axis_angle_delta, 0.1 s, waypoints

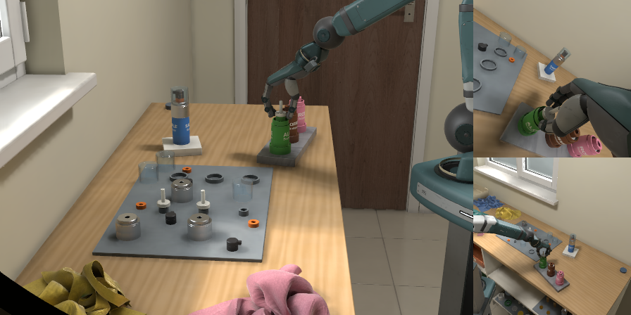R 322 -373 929, 0 0 -100, 55 -83 0, 31, tips 15 24 125, 24 71 125, 7 71 125. Base. Camera 1145 991 1411, -42 -83 -35, -89 46 -1

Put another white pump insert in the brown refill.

position: 0.0 0.0 0.6; rotation: -0.69 0.44 -0.57 0.1; gripper: 3.7; thumb: 0.0 -0.5 0.0; index: 0.0 0.3 0.0; middle: 0.0 0.4 0.0
base: 0.0 0.0 -0.1
